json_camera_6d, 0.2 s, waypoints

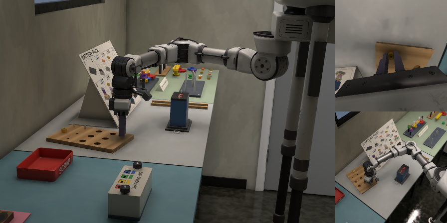R -154 68 1597, -4 96 27, -1 27 -96, 17. Base. Camera 548, 4 -96 -28
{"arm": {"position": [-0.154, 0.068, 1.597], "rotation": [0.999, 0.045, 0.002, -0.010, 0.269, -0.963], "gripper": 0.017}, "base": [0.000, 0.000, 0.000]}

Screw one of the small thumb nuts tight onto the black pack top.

{"arm": {"position": [-0.132, 0.032, 1.603], "rotation": [0.996, 0.020, 0.086, 0.077, 0.271, -0.959], "gripper": 0.009}, "base": [0.000, 0.000, 0.000]}
